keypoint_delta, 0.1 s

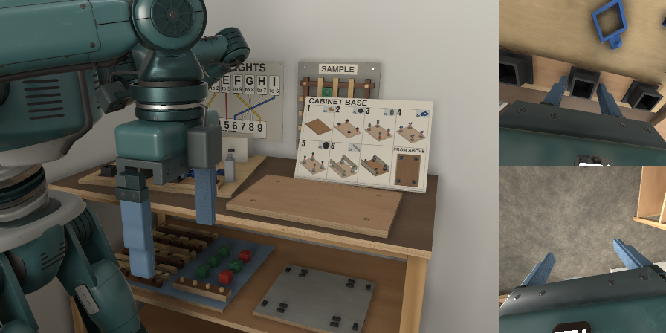R -73 189 395, 0 100 0, 37 0 93, 110. L -246 416 1323, 0 100 0, 96 0 -27, 56. Base. Camera 462, 0 29 96, 100 0 0

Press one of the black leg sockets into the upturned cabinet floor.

R500500500 L500501500 B500500500
